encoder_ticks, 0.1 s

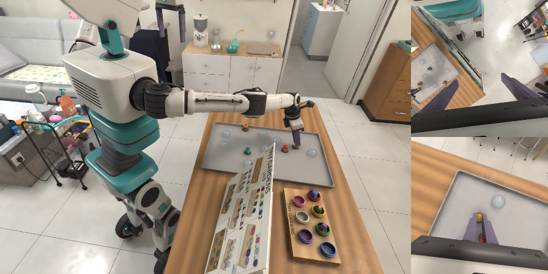R joints 84 47 -109 46 -93 57 54, 614 -557 41, 22 -26 -94, -76 -65 0, 14. L joints 144 15 -114 72 140 -101 51, 432 89 468, 0 0 -100, 0 100 0, 128. Torso joints 388. Base. Camera -345 -760 781, 60 50 -63, 64 -77 0
3000,2584,811,2567,986,2700,2661,14,3682,2222,753,2865,3642,894,2623,128,388,0,0,2048

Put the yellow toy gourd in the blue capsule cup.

3028,2601,810,2599,977,2724,2669,7,3682,2222,753,2866,3643,894,2624,128,388,0,0,2048
